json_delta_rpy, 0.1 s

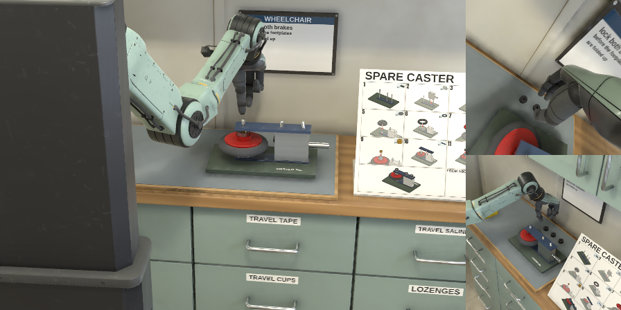R 764 -210 1033, -1 0 -100, 100 -4 -1, 33, tips 20 30 148, 31 83 150, 8 82 149, -14 48 80. Base. Camera -1099 -354 1788, 90 8 -43, 9 -100 0

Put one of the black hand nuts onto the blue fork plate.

{"arm": {"position": {"x": 8.9, "y": 7.4, "z": -19.9}, "rotation": {"roll": 0.4, "pitch": -0.1, "yaw": 0.1}, "grip": 0.31}}
